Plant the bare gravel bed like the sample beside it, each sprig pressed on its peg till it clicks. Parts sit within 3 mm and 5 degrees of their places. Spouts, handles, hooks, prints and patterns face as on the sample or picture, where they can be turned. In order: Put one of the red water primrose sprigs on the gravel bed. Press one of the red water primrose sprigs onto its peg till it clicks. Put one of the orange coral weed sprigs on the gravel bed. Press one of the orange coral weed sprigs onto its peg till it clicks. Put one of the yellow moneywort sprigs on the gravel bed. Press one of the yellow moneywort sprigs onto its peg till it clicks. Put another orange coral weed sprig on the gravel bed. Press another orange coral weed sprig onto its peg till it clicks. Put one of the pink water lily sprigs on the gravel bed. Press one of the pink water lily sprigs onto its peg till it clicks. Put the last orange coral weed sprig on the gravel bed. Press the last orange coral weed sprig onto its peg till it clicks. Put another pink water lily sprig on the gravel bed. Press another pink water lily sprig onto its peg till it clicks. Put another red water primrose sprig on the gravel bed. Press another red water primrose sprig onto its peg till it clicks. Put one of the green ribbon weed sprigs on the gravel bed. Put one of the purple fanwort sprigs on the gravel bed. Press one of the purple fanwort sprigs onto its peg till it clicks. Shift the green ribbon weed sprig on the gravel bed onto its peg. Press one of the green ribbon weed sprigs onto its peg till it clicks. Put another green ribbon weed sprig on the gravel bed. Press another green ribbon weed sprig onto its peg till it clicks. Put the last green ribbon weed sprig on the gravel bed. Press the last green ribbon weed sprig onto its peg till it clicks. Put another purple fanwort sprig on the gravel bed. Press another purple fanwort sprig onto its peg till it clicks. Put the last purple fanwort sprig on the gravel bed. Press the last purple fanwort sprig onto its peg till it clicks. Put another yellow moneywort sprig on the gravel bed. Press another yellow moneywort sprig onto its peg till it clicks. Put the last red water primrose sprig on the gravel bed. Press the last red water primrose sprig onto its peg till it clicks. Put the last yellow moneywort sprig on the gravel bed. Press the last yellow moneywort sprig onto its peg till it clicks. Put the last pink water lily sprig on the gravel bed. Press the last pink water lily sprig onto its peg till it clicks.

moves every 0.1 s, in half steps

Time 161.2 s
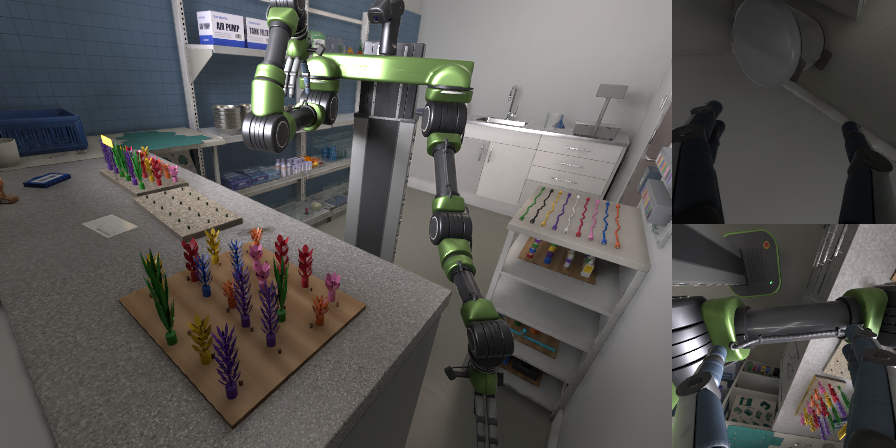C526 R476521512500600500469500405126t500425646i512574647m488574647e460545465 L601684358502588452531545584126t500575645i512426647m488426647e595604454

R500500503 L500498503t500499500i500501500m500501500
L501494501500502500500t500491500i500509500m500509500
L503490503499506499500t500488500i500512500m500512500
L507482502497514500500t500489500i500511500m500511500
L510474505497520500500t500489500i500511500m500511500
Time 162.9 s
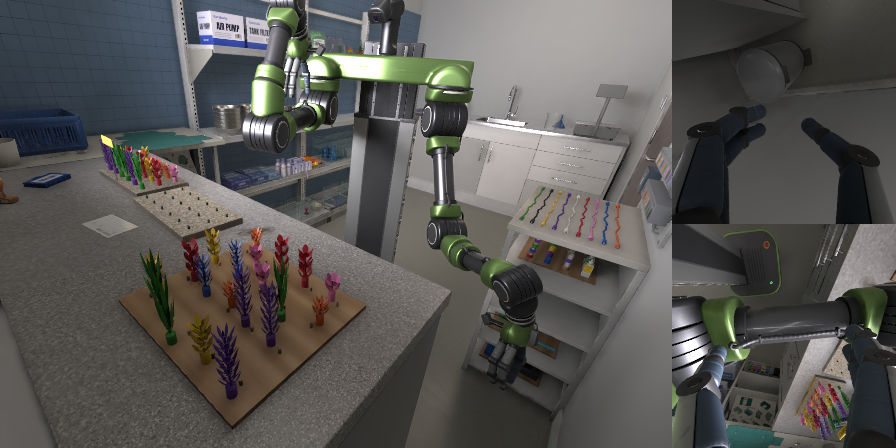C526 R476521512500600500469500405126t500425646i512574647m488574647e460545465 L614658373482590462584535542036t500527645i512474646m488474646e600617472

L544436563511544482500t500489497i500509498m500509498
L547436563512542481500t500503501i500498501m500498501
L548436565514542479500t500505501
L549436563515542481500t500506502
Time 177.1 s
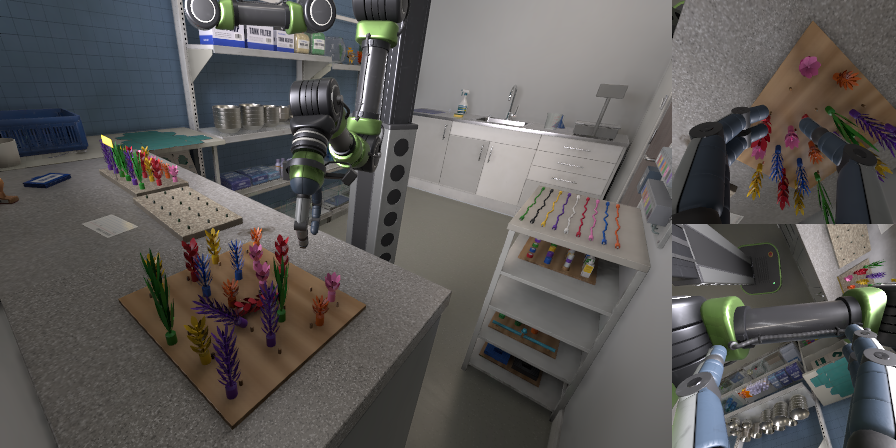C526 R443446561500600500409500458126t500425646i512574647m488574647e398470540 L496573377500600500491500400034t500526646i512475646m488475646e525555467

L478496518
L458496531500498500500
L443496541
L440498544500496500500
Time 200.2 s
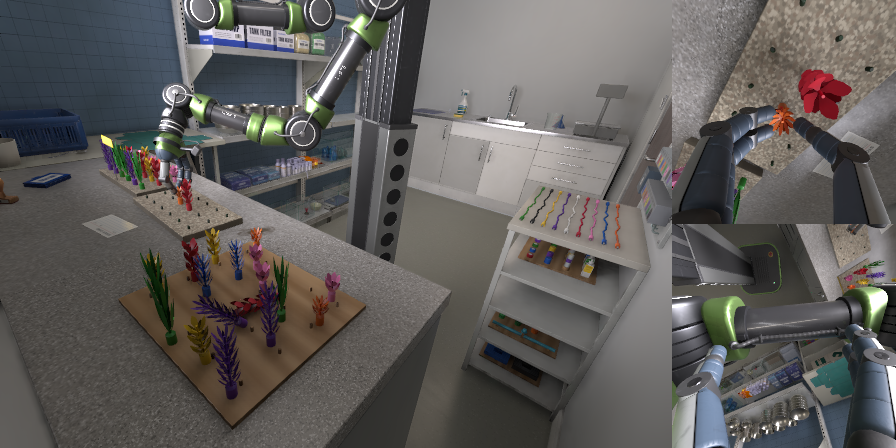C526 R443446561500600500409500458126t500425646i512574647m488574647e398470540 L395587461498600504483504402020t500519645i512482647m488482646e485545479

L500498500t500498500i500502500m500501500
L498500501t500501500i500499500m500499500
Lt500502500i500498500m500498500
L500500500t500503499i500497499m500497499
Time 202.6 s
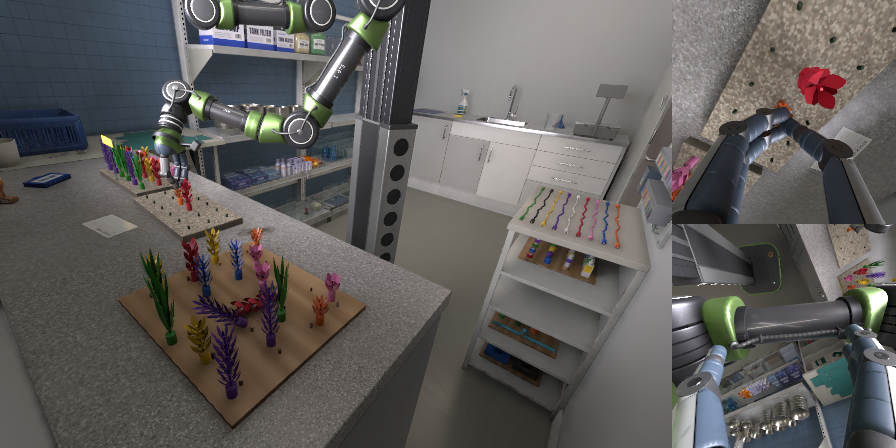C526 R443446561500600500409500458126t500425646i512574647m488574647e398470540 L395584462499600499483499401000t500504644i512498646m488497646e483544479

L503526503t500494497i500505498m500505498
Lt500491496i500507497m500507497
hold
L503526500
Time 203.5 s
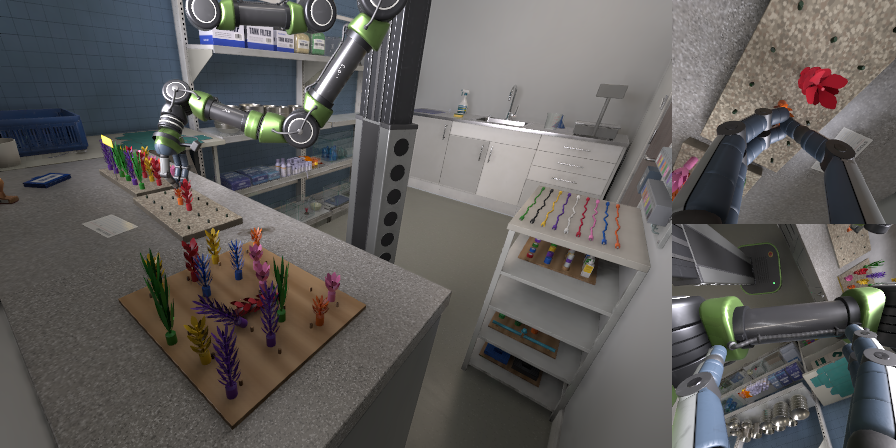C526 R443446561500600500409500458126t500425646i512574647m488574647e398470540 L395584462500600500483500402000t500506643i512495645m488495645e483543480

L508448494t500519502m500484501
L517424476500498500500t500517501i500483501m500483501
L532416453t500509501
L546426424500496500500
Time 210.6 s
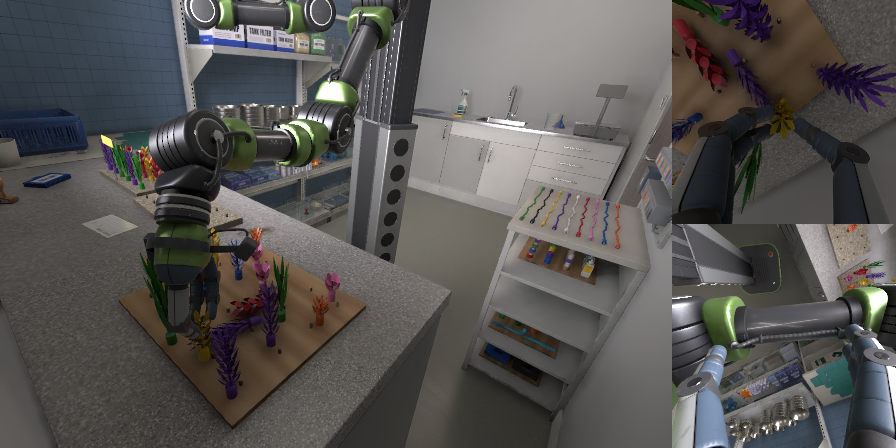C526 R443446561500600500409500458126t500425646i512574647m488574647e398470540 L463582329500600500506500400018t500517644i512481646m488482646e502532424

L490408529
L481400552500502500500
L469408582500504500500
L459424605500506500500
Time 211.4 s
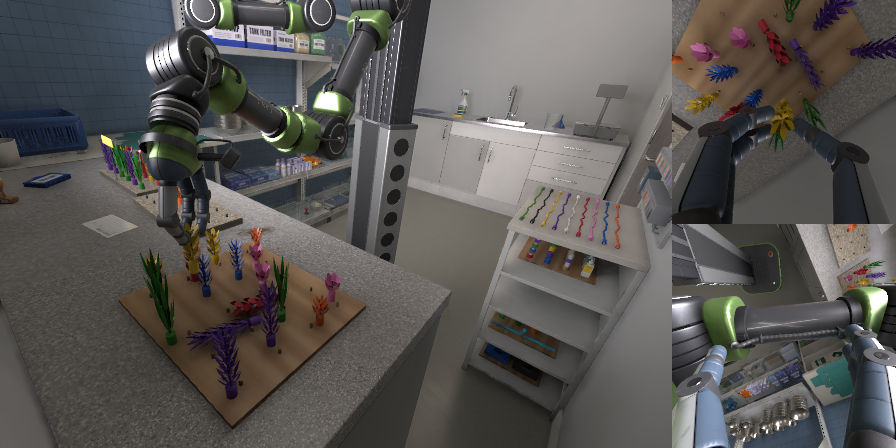C526 R443446561500600500409500458126t500425646i512574647m488574647e398470540 L452561354499600500501500400018t500517644i512482646m488482646e499539436

L446488640503512500500
L445488638503512500500
L445490638503514500500
L445490638504514502500
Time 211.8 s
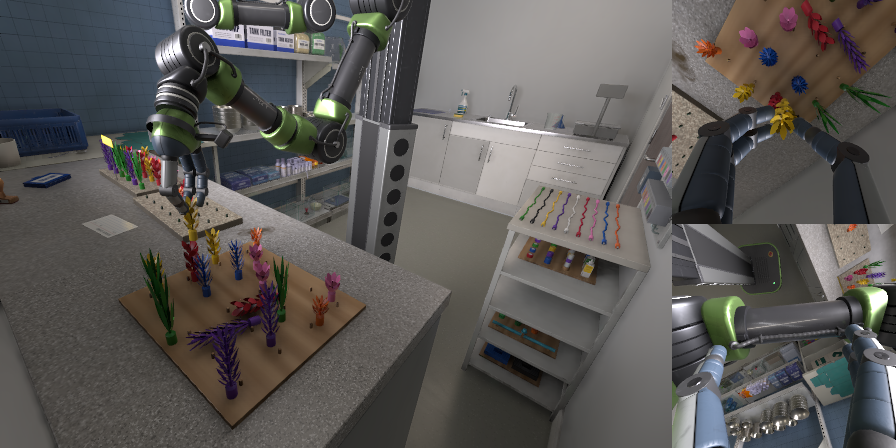C526 R443446561500600500409500458126t500425646i512574647m488574647e398470540 L443559376499600501494501400018t500517644i512482646m488482646e498544447

L446490640504514502500
L445488638504514502500
L445488638503514500500
L446488637503512500500
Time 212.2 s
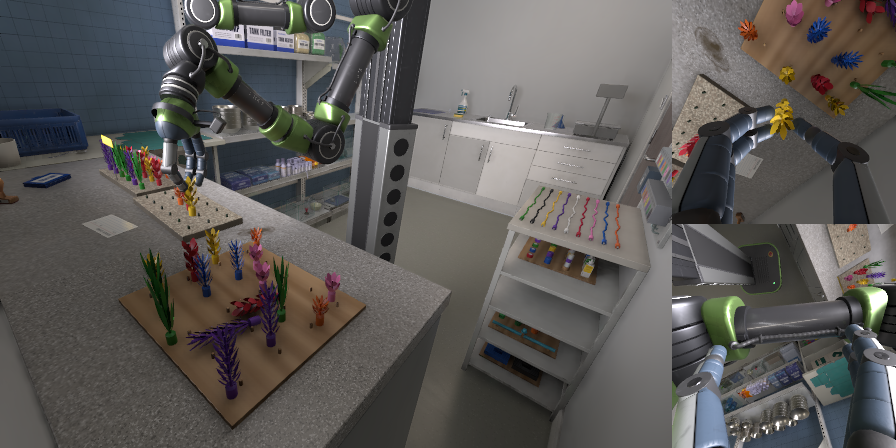C526 R443446561500600500409500458126t500425646i512574647m488574647e398470540 L434557397499600502486502401018t500517644i512482646m488483646e497547456

L446490640501512502500
L446490637501512502500t500496499m500505499
L445492638501512502500
L446498637503510500500
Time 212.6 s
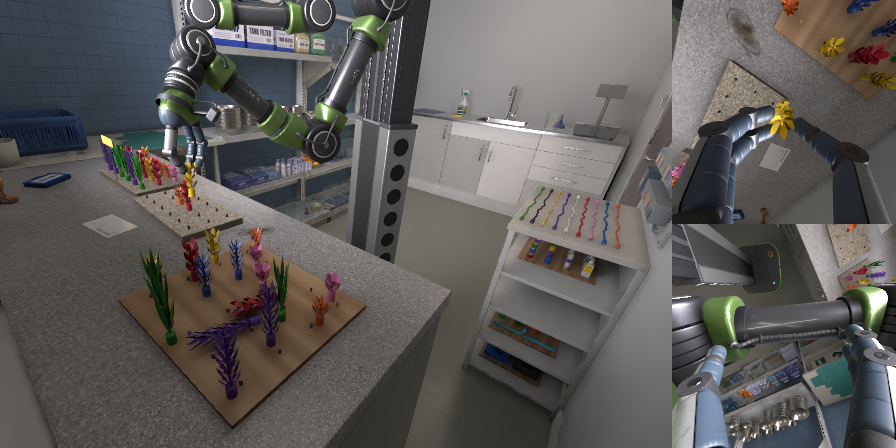C526 R443446561500600500409500458126t500425646i512574647m488574647e398470540 L425556419498600503480502402018t500517644i512482646m488483646e495548464

L448512633503510500500t500495499i500504499
L452528622503508500500t500496499m500503499
L462548598t500497499i500503499m500502499
L473564574501504502500
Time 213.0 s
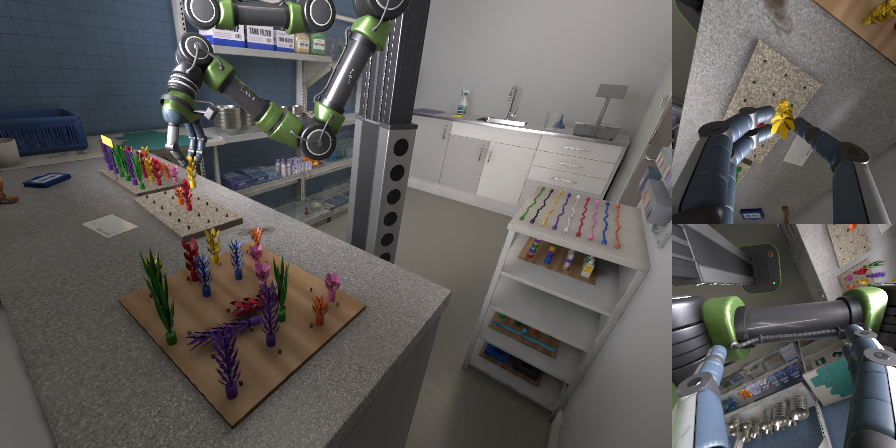C526 R443446561500600500409500458126t500425646i512574647m488574647e398470540 L417559438499600503475503403018t500517645i512482646m488483646e494548471

L484568544
L493562523m500503499
L499548508
L503534503
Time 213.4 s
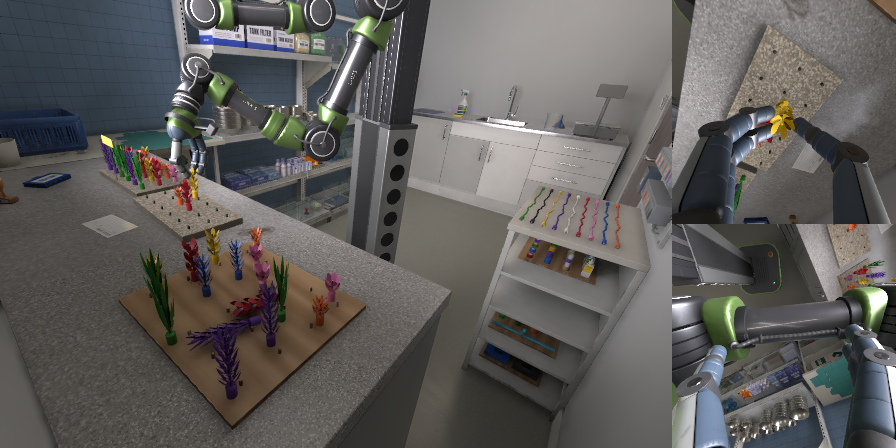C526 R443446561500600500409500458126t500425646i512574647m488574647e398470540 L415569444498600504474503403018t500517645i512482646m488483646e497550473

L503522500
L503514500t500496499
hold
Lm500504499
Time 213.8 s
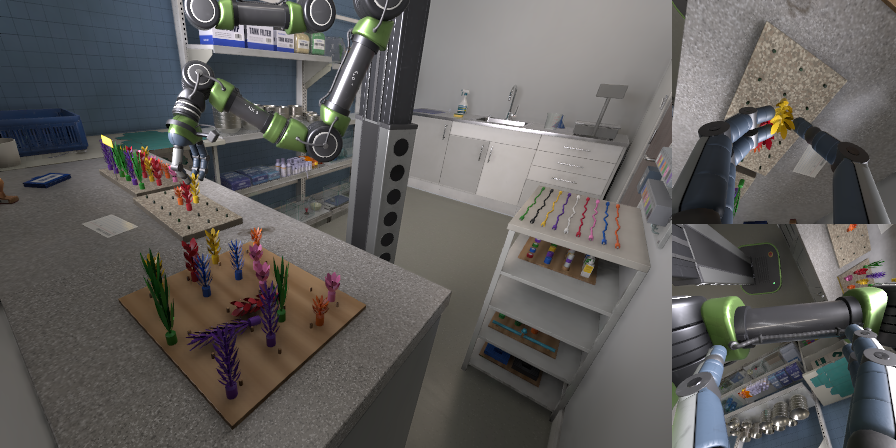C526 R443446561500600500409500458126t500425646i512574647m488574647e398470540 L415573444498600504474503403018t500517645i512482646m488483646e499550474

hold
Li500504499
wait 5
L503500497
hold
hold
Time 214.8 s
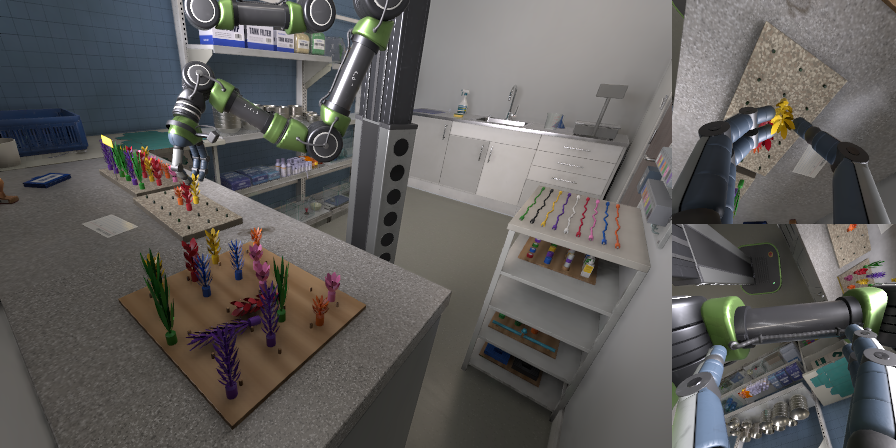C526 R443446561500600500409500458126t500425646i512574647m488574647e398470540 L415573444498600504474503403018t500517645i512482646m488483646e499550474

L503498500
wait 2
L501520502
L503540503
L504548502
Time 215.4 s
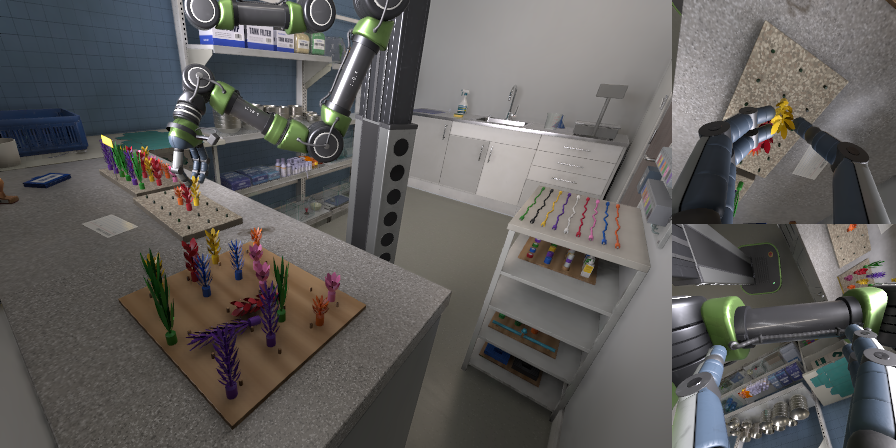C526 R443446561500600500409500458126t500425646i512574647m488574647e398470540 L415575444498600504474503403018t500517645i512482646m488483646e500551474

L504540502
L503530500
L503522500
hold
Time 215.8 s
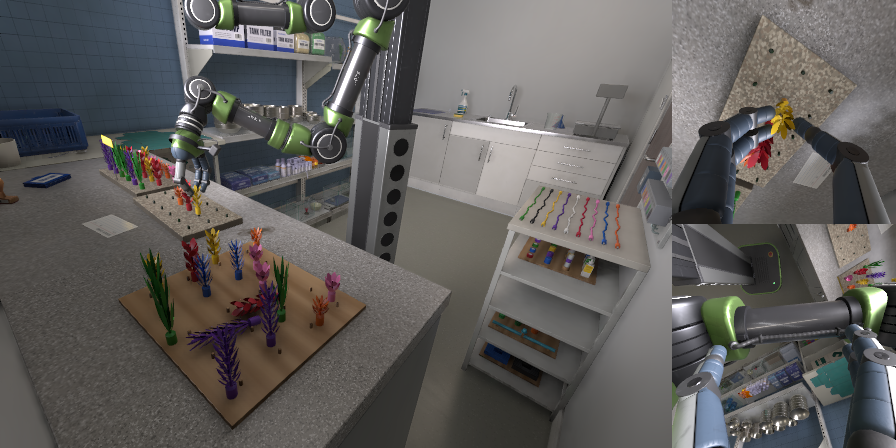C526 R443446561500600500409500458126t500425646i512574647m488574647e398470540 L415581444498600504474503403018t500517645i512482646m488483646e502551474

hold
hold
hold
Lt500496499i500503499m500503499
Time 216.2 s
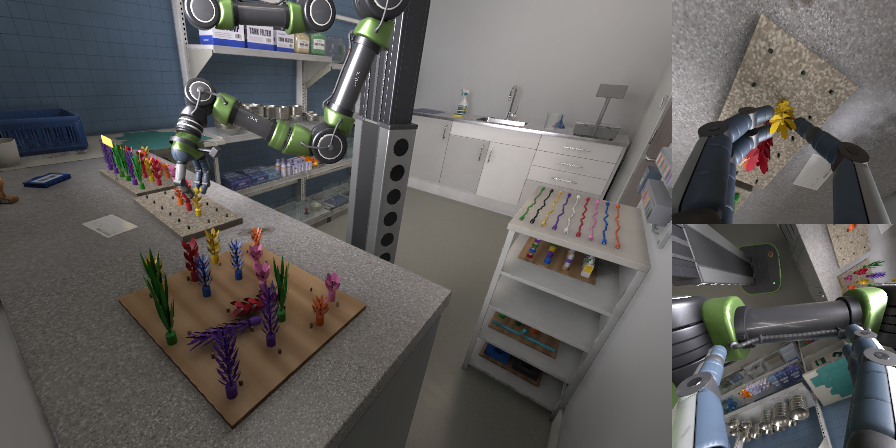C526 R443446561500600500409500458126t500425646i512574647m488574647e398470540 L415582444498600504474503403019t500518645i512481647m488483646e502552474

L501500502t500498500i500502500m500501500
L500500500t500501500i500500499m500499500
Lt500502500i500499500m500498500
Lt500503500i500497500m500497500
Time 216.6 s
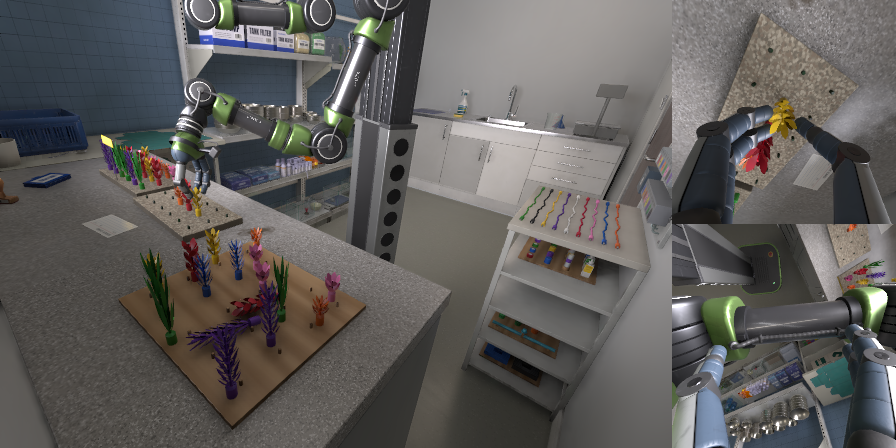C526 R443446561500600500409500458126t500425646i512574647m488574647e398470540 L415582444498600504474503403022t500520646i512480646m488482646e502552474

Lt500503500i500497500m500496500
Li500497500
Lt500502500i500499500m500497500
hold
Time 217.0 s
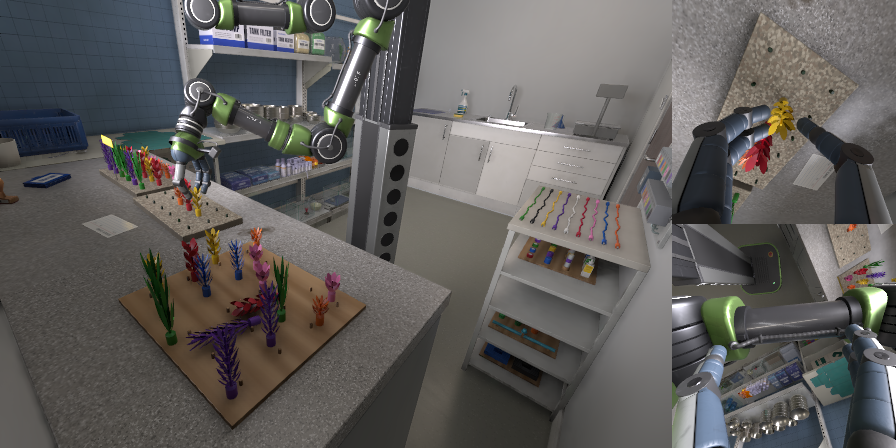C526 R443446561500600500409500458126t500425646i512574647m488574647e398470540 L415582444498600504474503403029t500523646i512477647m488478647e502552474

Lt500501500
Lt500501500
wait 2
L503488500
L503474500
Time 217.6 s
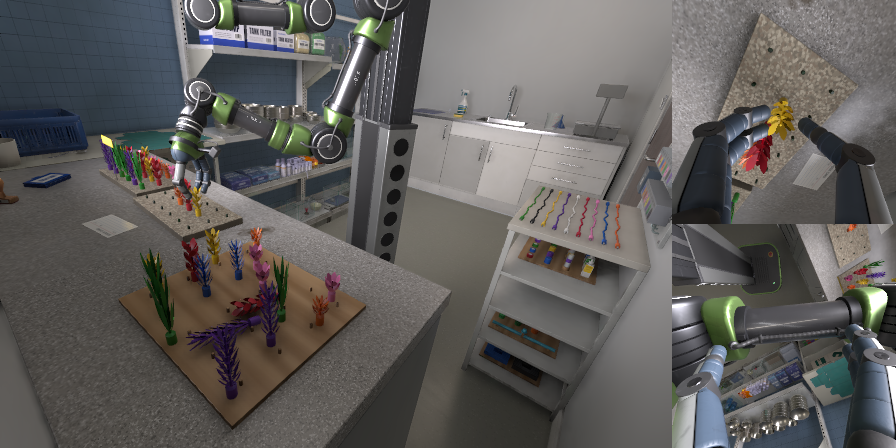C526 R443446561500600500409500458126t500425646i512574647m488574647e398470540 L415581444498600504474503403030t500524646i512477647m488477647e502552474

L501462502
L501460502499500498500t500495500i500504500m500504500
L503466503496500498500i500505500m500505500
L501478502t500494500i500505500m500505500
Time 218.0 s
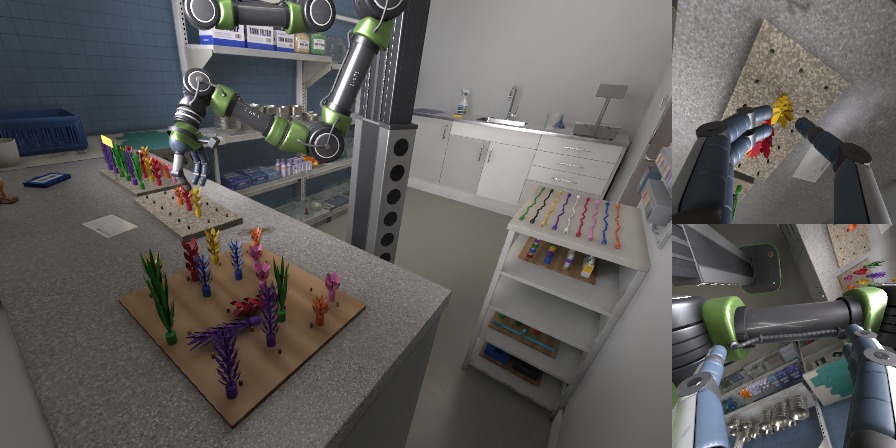C526 R443446561500600500409500458126t500425646i512574647m488574647e398470540 L415576444499600503474502403023t500520646i512480647m488480647e500551474

L501486502495500497500t500494500i500505500m500505500
L503490500495500497500t500494500i500505500m500505500
L503494500t500494500i500505500m500505500
Lt500494500i500505500m500505500
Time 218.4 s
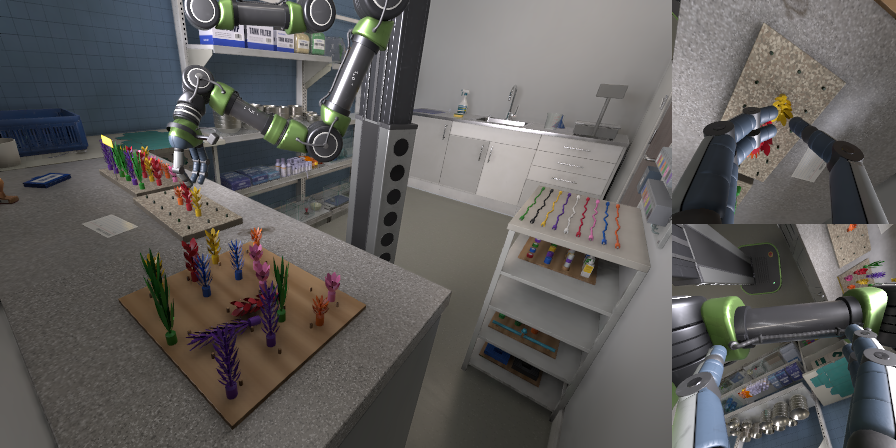C526 R443446561500600500409500458126t500425646i512574647m488574647e398470540 L415574444500600500474500403011t500514646i512486647m488486647e499551474

L501500502t500494500i500505500m500505500
L501504502t500494500i500505500m500505500
L501506502t500494500i500505500m500505500
L503508500i500505500m500505500
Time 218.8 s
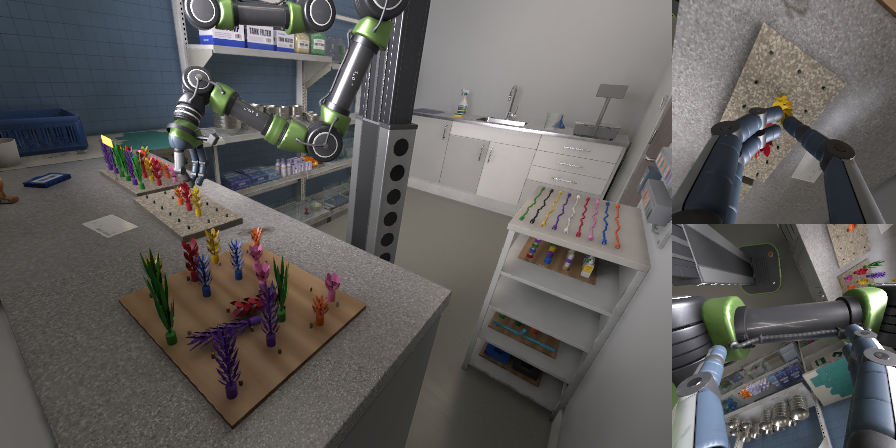C526 R443446561500600500409500458126t500425646i512574647m488574647e398470540 L415575444500600500474500403000t500507646i512491647m488491647e499551474

L503508500i500505500m500505500
L503510500t500497499i500503499m500502499
L503514500t500494497i500504498m500504498
L503520503t500493496i500505497m500505497
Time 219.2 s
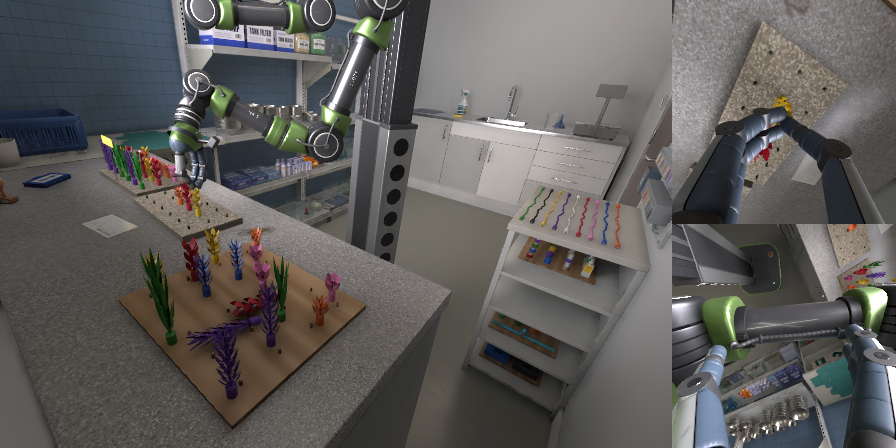C526 R443446561500600500409500458126t500425646i512574647m488574647e398470540 L415577444500600500474500403000t500503645i512495646m488494646e499551474

L503522503t500493497i500506498m500506498
L504528505t500491496i500507497m500508497
Lm500507497
L504528505
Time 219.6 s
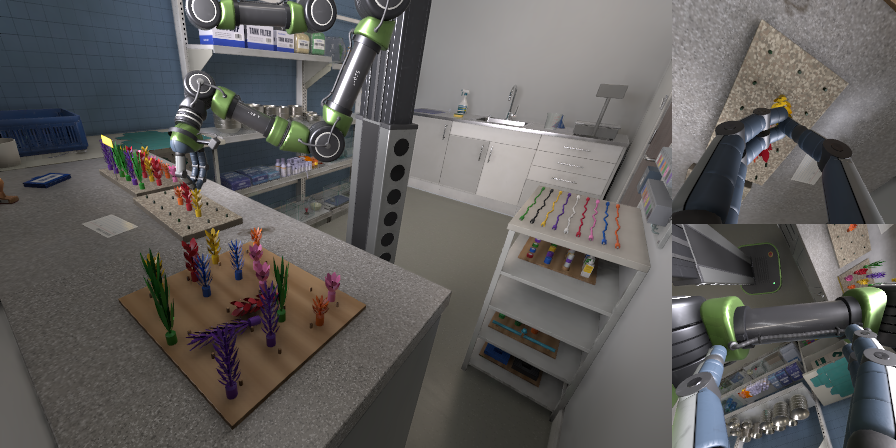C526 R443446562500600500409500458126t500425646i512574647m488574647e398470540 L415577444499600499475499403000t500503644i512495645m488496645e500551475

Lt500492496
hold
hold
hold
L504510505t500492497m500505498
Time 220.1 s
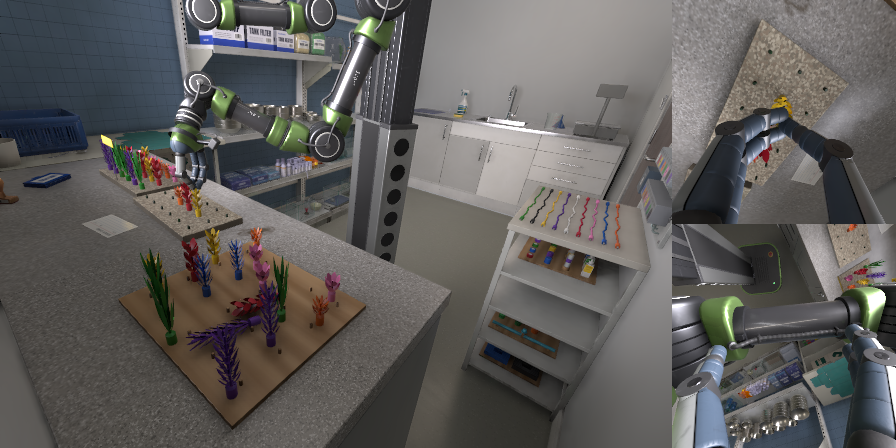C526 R443446561500600500409500458126t500425646i512574647m488574647e398470540 L415577444499600499475499403000t500503643i512496645m488496645e500551475

L507494502t500499499i500499500m500499500
L515480496t500513501i500488501m500488501
L529470484t500522502i500480502m500480502
L556472464t500521502i500482501m500481501
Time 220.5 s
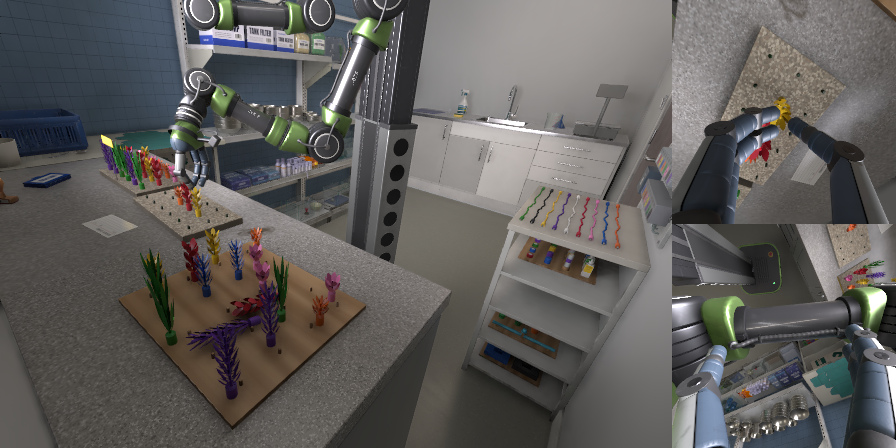C526 R442446561500600500409500458126t500425646i512574647m488574647e398470540 L417575443500600500474500403017t500517645i512483646m488484646e500551474

L584486444i500488501
L607502428500502500500
L618508417m500498500
L623512413
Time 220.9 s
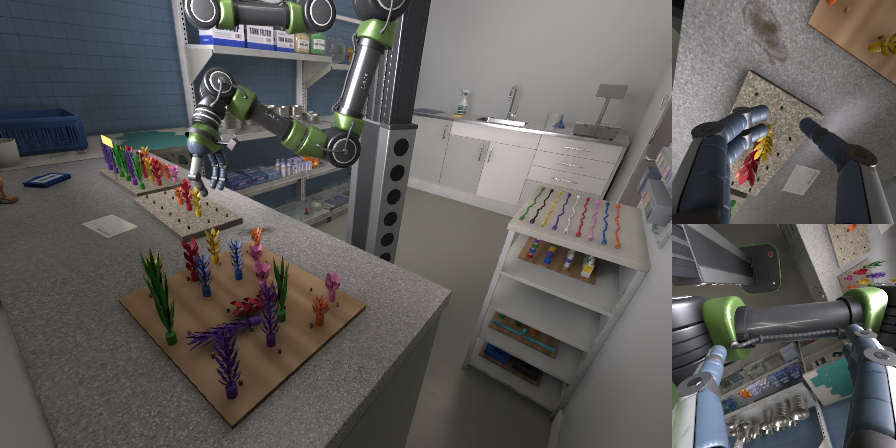C526 R443446561500600500409500458126t500425646i512574647m488574647e398470540 L433575432500600501474501404033t500526646i512476647m488475646e511554474

L624512412
L624512414
L619512418498502501500
L610510426
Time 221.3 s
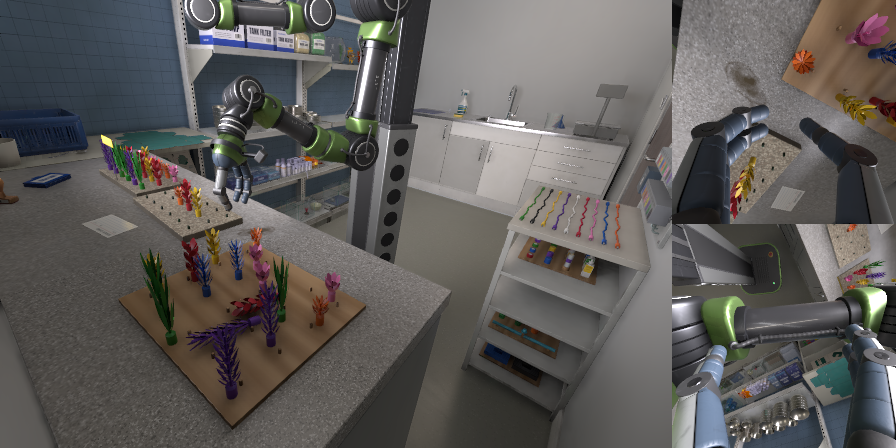C526 R443446561500600500409500458126t500425646i512574647m488574647e398470540 L451577418500600501473501404034t500526646i512475647m488475646e523556475

L596512434
L570520453
L546528471499500498500
L524532485
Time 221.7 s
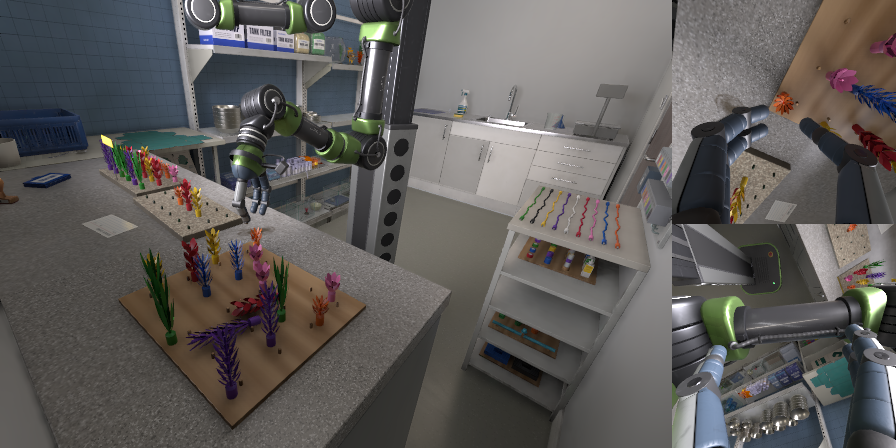C526 R443446561500600500409500458126t500425646i512574647m488574647e398470540 L462580410500600500473500404034t500526646i512475647m488475646e529556479

L512528493
L506520498
hold
hold
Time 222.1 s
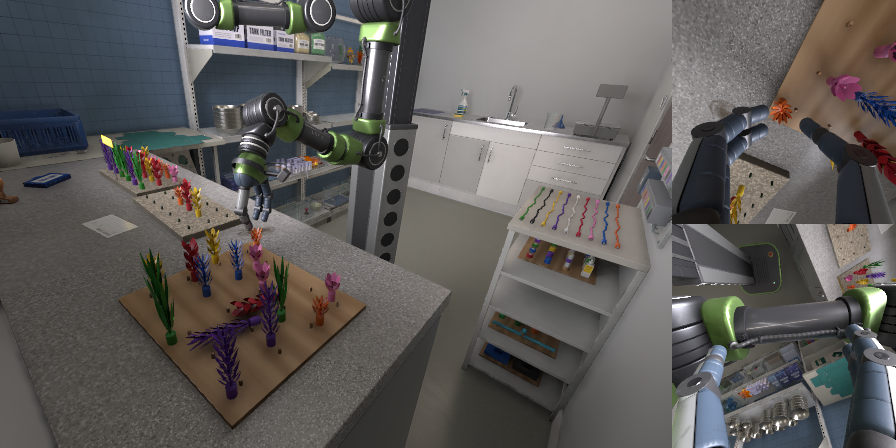C526 R443446561500600500409500458126t500425646i512574647m488574647e398470540 L463584410500600500473500404034t500526646i512475647m488475646e530556480

hold
L501500502
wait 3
L500508503
L498518504
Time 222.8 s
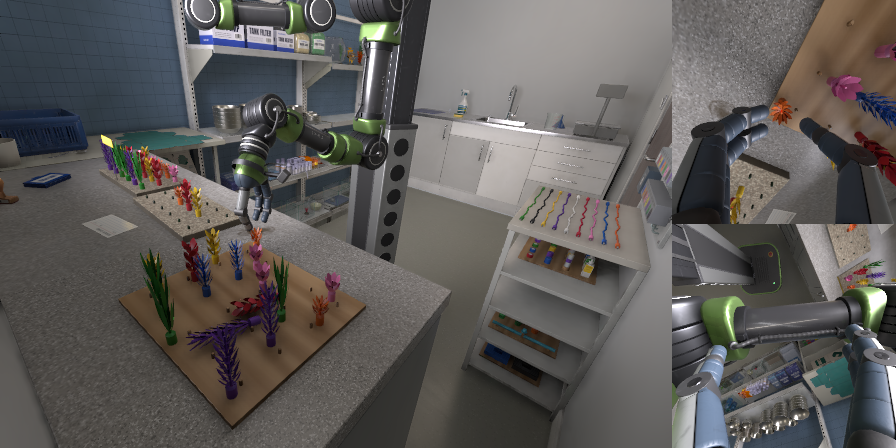C526 R443446561500600500409500458126t500425646i512574647m488574647e398470540 L463584410500600500473500404034t500526646i512475647m488475646e530556480

L498528504
L500532503t500496500i500505500m500504500
L501530502t500495500
L501522502t500495500i500505500m500504500
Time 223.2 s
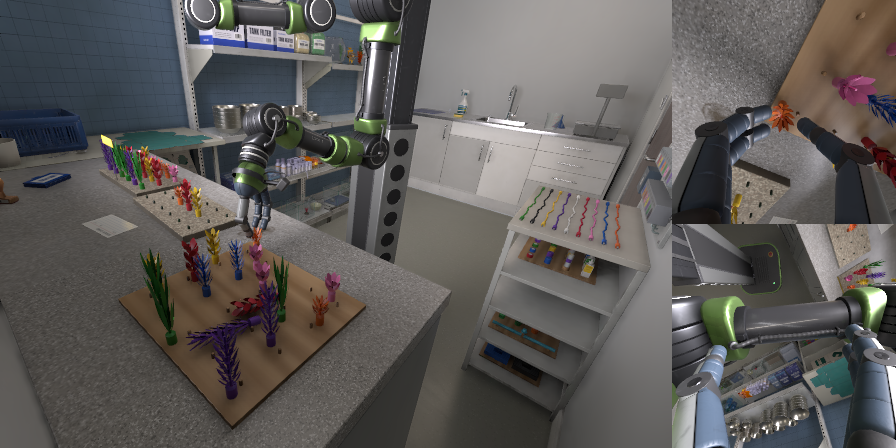C526 R443446561500600500409500458126t500425646i512574647m488574647e398470540 L463589410500600500473500404027t500522645i512479647m488478646e531556481

Lt500495500i500505500m500504500
L501506502t500495500i500505500m500504500
Lt500501500i500501500m500504500
Lt500498499i500502499m500501500
Lt500495498i500504498m500502499
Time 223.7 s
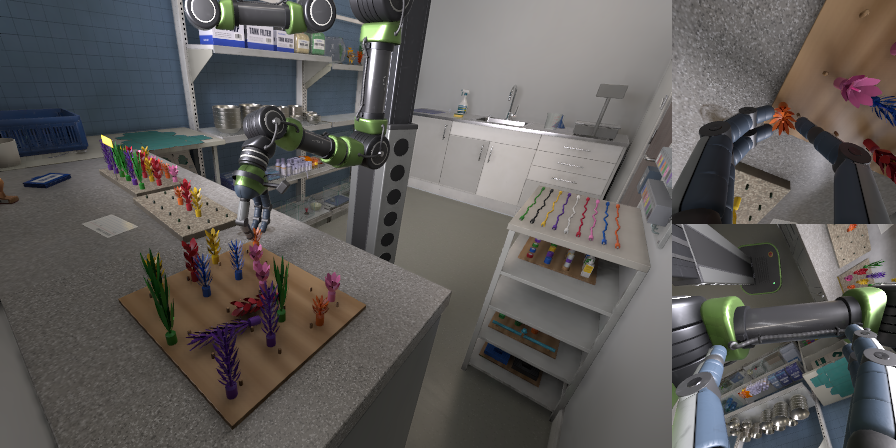C526 R443446561500600500409500458126t500425646i512574647m488574647e398470540 L463590410500600500473500404023t500521646i512481647m488481647e532556481

Lt500492498i500505499m500502499
Li500505499m500503499
Lt500494498
L503498500
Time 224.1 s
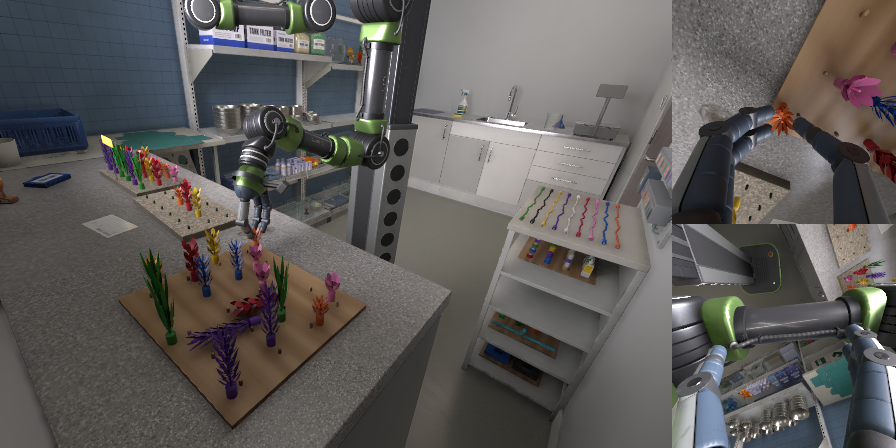C526 R443446561500600500409500458126t500425646i512574647m488574647e398470540 L463590410500600500473500404020t500518645i512482647m488481646e532556481

L501488502t500496499
L498474504
L487456516
L474446531500498500500
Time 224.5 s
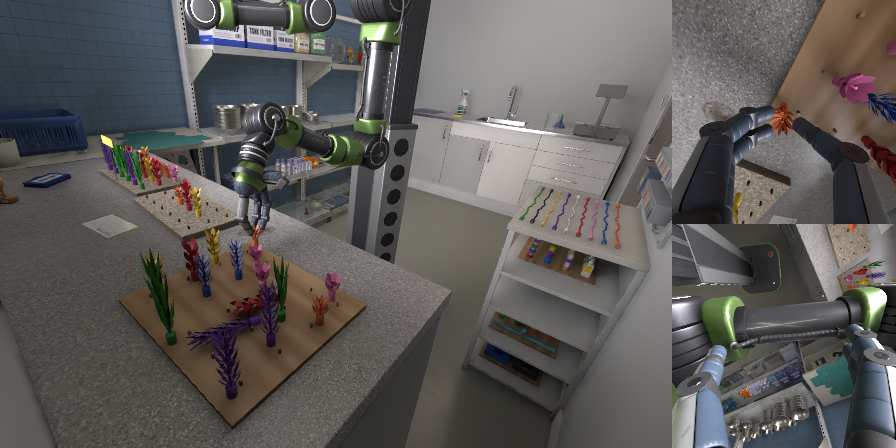C526 R443446561500600500409500458126t500425646i512574647m488574647e398470540 L462587410500600500473500404019t500518645i512482647m488482646e531556480

L452448555501496502500
L433456576501492502500t500495499i500506498m500504499
L417466594503490500500
L407472604504488502500
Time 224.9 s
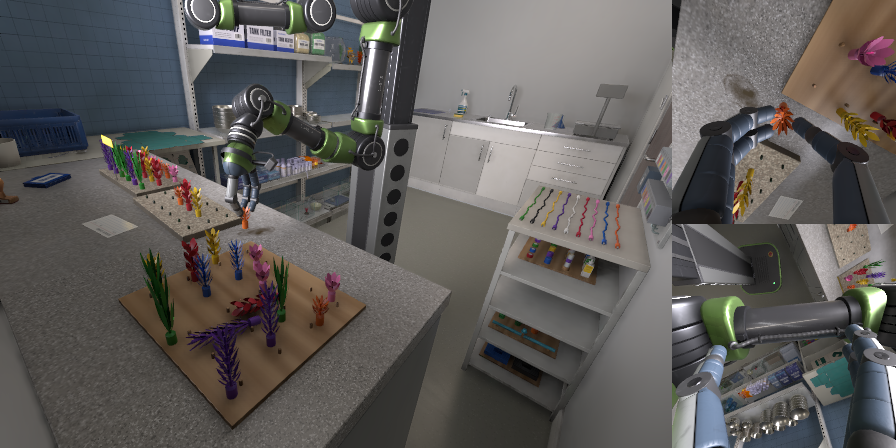C526 R443446561500600500409500458126t500425646i512574647m488574647e398470540 L453580420500600500476500403018t500518645i512483646m488482646e527556478

L402476608504486502500
L401476609504486502500
L402478611504484502500
L402476611504484502500
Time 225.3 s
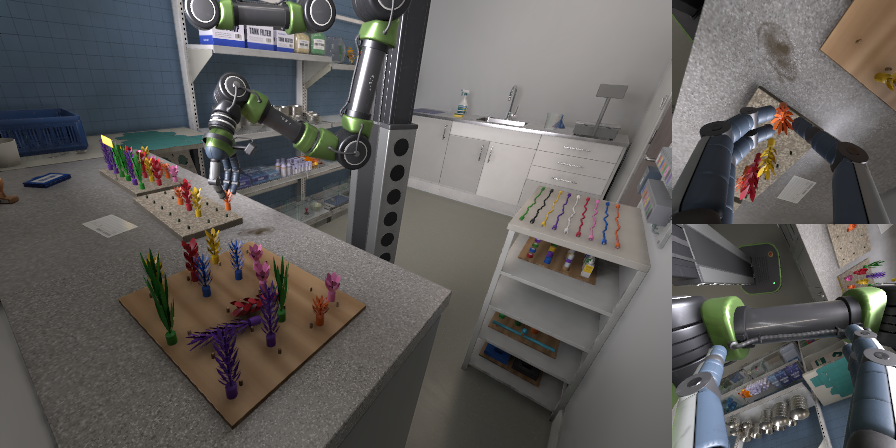C526 R443446561500600500409500458126t500425646i512574647m488574647e398470540 L437577437499600502483502401018t500518645i512483646m488483646e517555476

L404478610504486502500
L407478607504488502500
L415480598504490502500
L425484585504492502500
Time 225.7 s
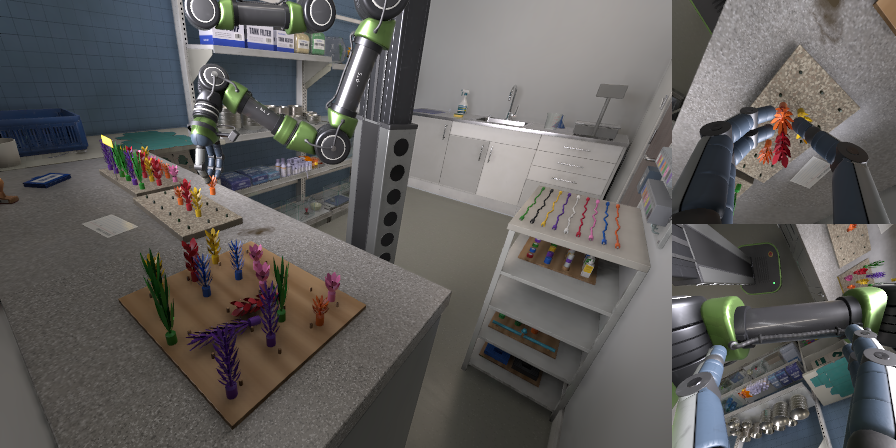C526 R443446561500600500409500458126t500425646i512574647m488574647e398470540 L422574454498600503491503400018t500518645i512483646m488483646e503552477

L444500564
L464518542
L484528521501498502500
L495528509
